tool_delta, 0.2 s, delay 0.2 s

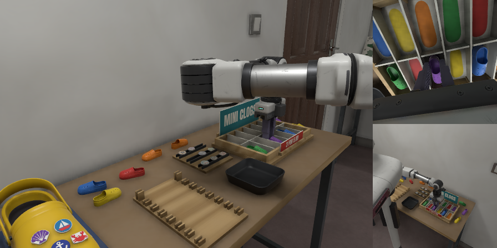R 260 343 828, 0 100 0, 72 0 70, 20. Base. Camera 385, -1 33 94, 100 3 0

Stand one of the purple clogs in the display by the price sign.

R500500502500500500515 B500500500
